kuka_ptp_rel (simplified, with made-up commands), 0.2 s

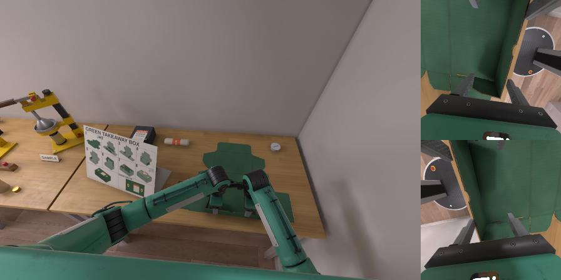R joints 4 6 -24 103 7 -105 -62, 448 -134 971, -1 -1 -100, 100 -5 -1, 76. L joints 29 13 -64 94 31 -95 -30, 451 2 969, 0 0 -100, -100 5 0, 76. Torso joints 942. Base. Camera 132 6 1732, 67 5 -74, 7 -100 0

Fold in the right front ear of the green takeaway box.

R: PTP_REL {A1 4.11, A2 -0.39, A3 0.77, A4 -2.24, A5 1.26, A6 -1.80, A7 -0.68}
R: GRIP(75.9)
L: PTP_REL {A1 1.09, A2 2.14, A3 1.66, A4 1.70, A5 1.95, A6 -1.20, A7 -1.33}
